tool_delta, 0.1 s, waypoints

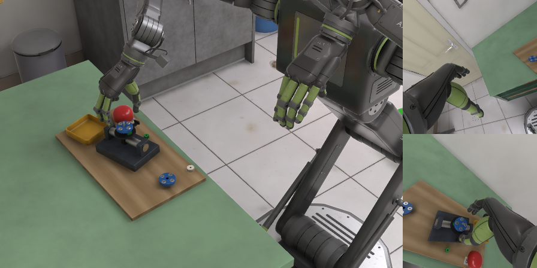R -230 892 1176, 0 100 1, -82 0 -57, 64, tips 15 7 124, 24 86 125, 6 87 125, -10 40 66, -21 39 60. L 167 664 891, 0 100 0, 76 0 65, 96, tips 15 12 123, 21 -106 124, 4 -106 125, -13 -107 122, -28 -104 102. Base. Camera 1847, -2 63 77, 100 3 0

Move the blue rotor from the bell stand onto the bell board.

R502501504499500498499t500500500i500501500m500500500r500500499l499500500 L501501499500500500500 B499500500
